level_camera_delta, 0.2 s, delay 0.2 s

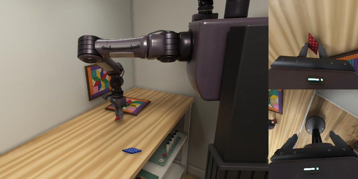R 344 56 885, 0 100 0, 100 0 -7, 110. L -109 481 910, 0 100 0, -61 0 79, 34. Base. Camera 528, -1 33 94, 100 4 0

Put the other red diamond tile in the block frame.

R500500500 L525501601500473500466 B500500500
